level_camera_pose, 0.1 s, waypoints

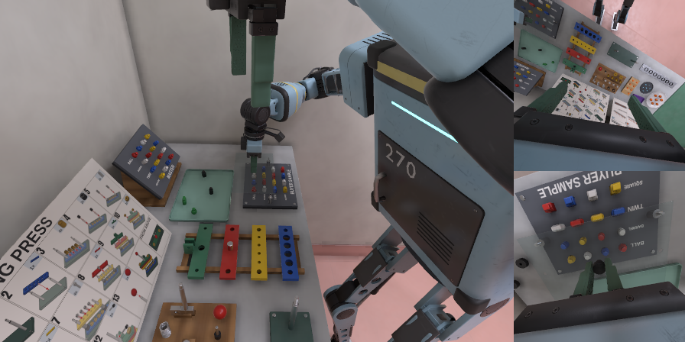R 2 555 799, -1 100 0, -1 0 -100, 21. L -8 109 353, 0 100 0, 25 0 -97, 110. Base. Camera 632, 1 58 81, 100 -2 0
R501639450499600500499500400021 L498527338500600500525500403110 B500500500

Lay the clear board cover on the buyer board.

R514638448500600500500500400000
